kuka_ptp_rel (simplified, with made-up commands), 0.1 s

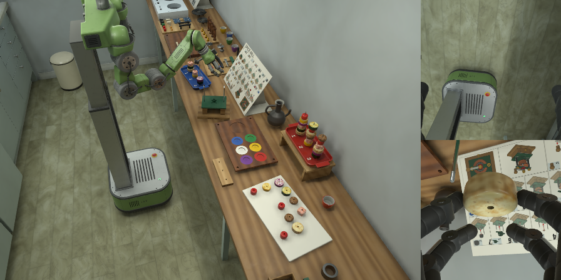R joints -17 -10 84 57 25 -124 -22, 601 -119 1120, 55 -16 -82, 27 96 0, 45, tips 18 -31 147, 18 31 147, -18 23 145, -18 -22 145. L joints 89 29 69 1 137 124 -126, 96 751 1007, 0 0 -100, 100 10 0, 126, tips 18 74 147, 18 -74 147, -18 -74 147, -18 74 147. Torso joints 745. Base. Camera 104 -1632 2141, 20 68 -71, 96 -28 0

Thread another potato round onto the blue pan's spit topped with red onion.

R: PTP_REL {A1 0.08, A2 0.14, A3 -0.11, A4 -0.11, A5 0.01, A6 0.09, A7 -0.08}
R: GRIP(30.4)
L: PTP_REL {A1 -0.08, A2 -0.10, A3 0.13, A4 0.00, A5 -0.06, A6 0.03, A7 0.05}
SET_base({forward -0.3, left 9.1, turn_left 0.06})
